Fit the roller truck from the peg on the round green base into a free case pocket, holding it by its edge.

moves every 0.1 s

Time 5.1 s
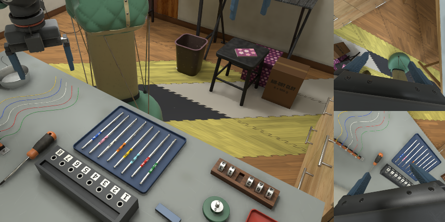C545 R422603390500600500594500535110e301566421 L567596466500600500406500465110e625560577

R499499501 L499498501
R506500497499502500500
R517501492497504500500
R531503486495507501500
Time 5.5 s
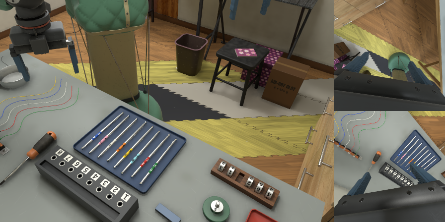C545 R427604388500600497595501531110e304566419 L567596466500600500406500465110e625560577

R543505480493509501500
R550506476492511501500
R549506477491511502500e554495474
R549507477491511502500e556494476
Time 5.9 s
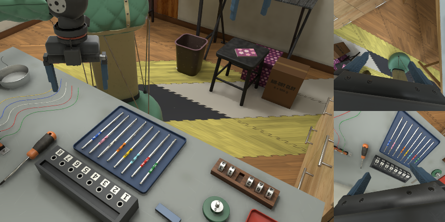C545 R448607378495599486599507515110e323564409 L567597465500600500406500465110e625560576

R549506477491511501500 L498498502
R548507477491511501500
R548508476491511501500
R548508476491511501500
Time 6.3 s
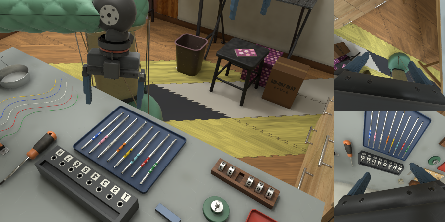C545 R470611368490597476600509498110e347562401 L567597466500600500406500465110e625560577

R547509476491511501500
R546509477491511501500
R546510477491511501460
R546511476491511501460
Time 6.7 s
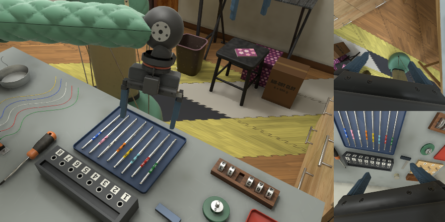C545 R491616358484593467597510480102e371563398 L567597466500600500406500465110e625559576

R546512476491511501460
R545513476491511501460
R545514476491511501500
R544516477491511501500
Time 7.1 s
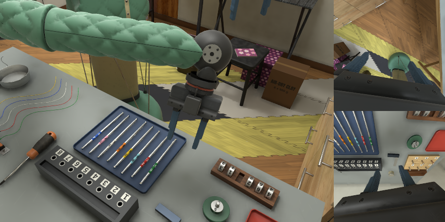C545 R511622347475588459592509463051e398565399 L567597466500600500406500465110e625559576

R542518477491511501500
R542522477491511501500
R540525477491510501500
R534530478491510501500
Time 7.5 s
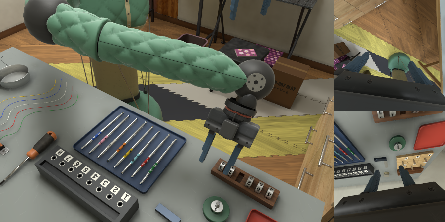C545 R530633337466582454585505447051e425571406 L567597466500600500406500465110e625559576

R528537480491511501500
R517535485492509501500
R507529491493506501500
R498515495496504500500
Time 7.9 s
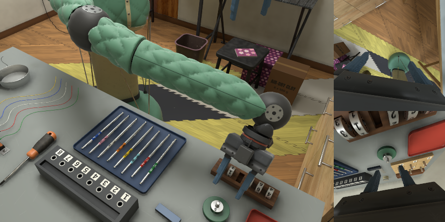C545 R537647331459577451578501437051e446582416 L567597466500600500406500465110e625559576

R497506499
L498498501
hold
hold
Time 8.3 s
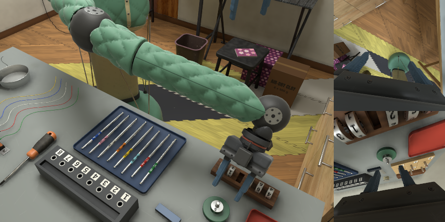C545 R537648331459577451577500436051e447583417 L567596466500600500406500465110e625559576

R496503500
R493510498
R491516496
R491520496
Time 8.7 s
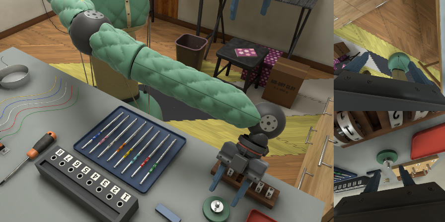C545 R534653330459577451577500436051e446586416 L567597466500600500406500465110e625559576

R493520498
R495516500 L499498501
R497511501
R497505500
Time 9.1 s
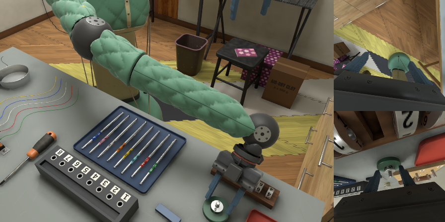C545 R533661329459577451577500436051e446590417 L567597466500600500406500465110e625559576

R498501501
R498499501
hold
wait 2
R498499501
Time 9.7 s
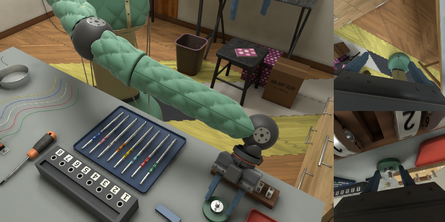C545 R533661329459577451577500436051e446590417 L567597466500600500406500465110e625559576

R498500501499500500469
hold
hold
hold
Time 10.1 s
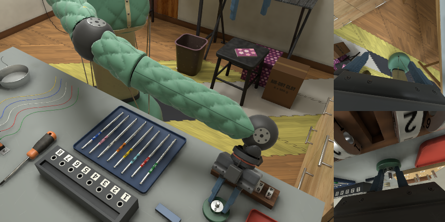C545 R533661329459576450577500436031e447591417 L567597466500600500406500465110e625559576

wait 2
R498498502500500500490
R498495502
R498492501
R498487501
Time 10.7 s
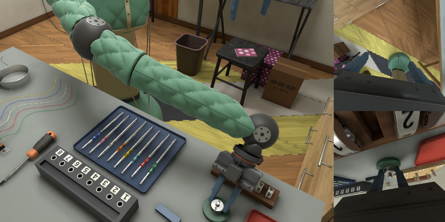C545 R533660329459576450577500436031e446590417 L567597466500600500406500465110e625559576

R498484502
R499481502
R499482501
R498484501
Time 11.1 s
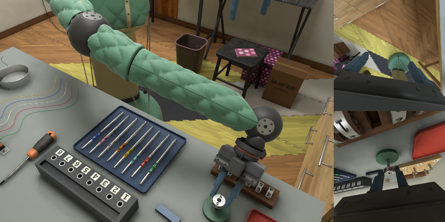C545 R533653329459576450577500436031e445586416 L567597466500600500406500465110e625559576

R498488501
R498493502
R499497502
hold
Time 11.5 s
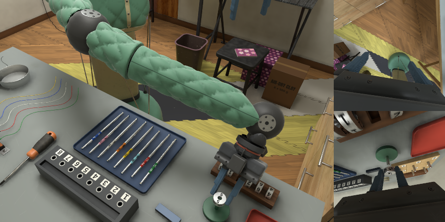C545 R533651329459576450577500436031e445584415 L567597466500600500406500465110e625559576

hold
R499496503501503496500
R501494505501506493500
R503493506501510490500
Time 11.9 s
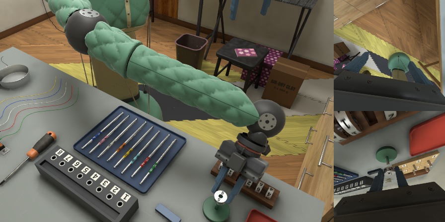C545 R534650330461580453573496432031e444584415 L567597466500600500406500465110e625559576

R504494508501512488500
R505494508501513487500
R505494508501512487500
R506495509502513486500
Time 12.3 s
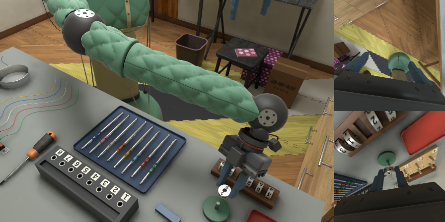C545 R537648333469587462557485419031e442584414 L567597466500600500406500465110e625559576

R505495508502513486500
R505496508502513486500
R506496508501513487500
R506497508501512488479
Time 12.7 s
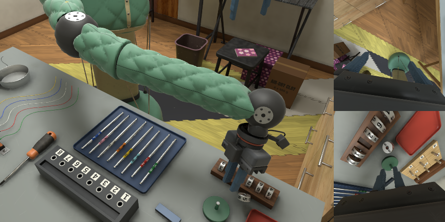C545 R540647336480593469536477409021e438585412 L567596466500600500406500465110e625559576

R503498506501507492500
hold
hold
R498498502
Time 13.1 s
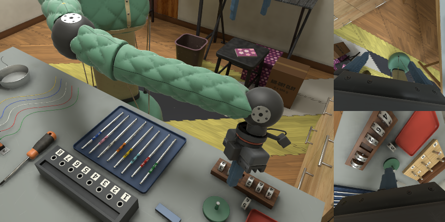C545 R541647337484594471531477408000e436585411 L567597466500600500406500465110e625559576

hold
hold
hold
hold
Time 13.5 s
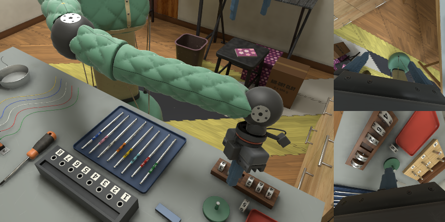C545 R541647337484594471531477408000e436585411 L567597466500600500406500465110e625559576

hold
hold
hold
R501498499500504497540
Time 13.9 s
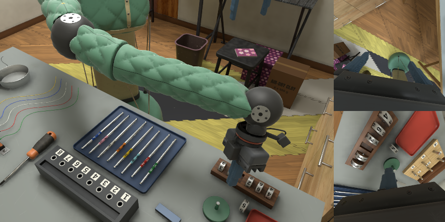C545 R541647337484594471530477408000e436585411 L567597466500600500406500465110e625559576

R504497497501508494540
R506497496501511491540
R507498495501513489540
R508499495501514488519
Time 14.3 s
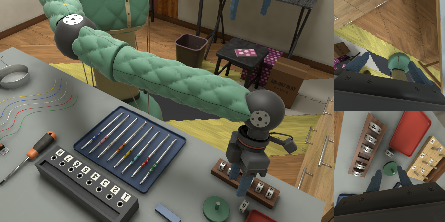C545 R544647334492596475510476404044e437586411 L567597466500600500406500465110e625559576

R508500495501514487500
R508501494501514487500
R507503494501514488500
R507505496501514488500
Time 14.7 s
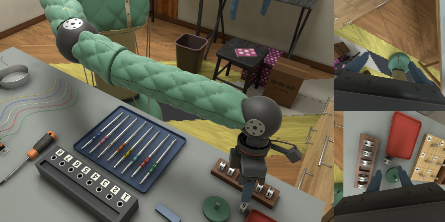C545 R549648331505597477486478404044e438589412 L567597466500600500406500465110e625559576

R505507497501514488500
R504508497501514488500
R503508497501514488500
R502509498501514488500
